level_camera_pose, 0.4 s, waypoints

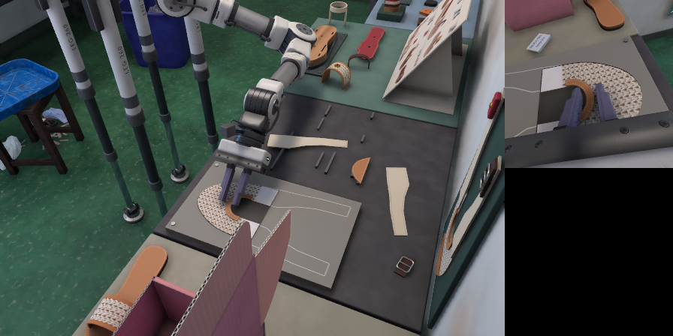R -85 675 606, -34 61 -72, -90 0 43, 22. Base. Camera 1485, -4 69 72, 100 5 0
R479669401466561428410500543022 B500500500

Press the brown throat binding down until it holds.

R479665401466561428410500543000
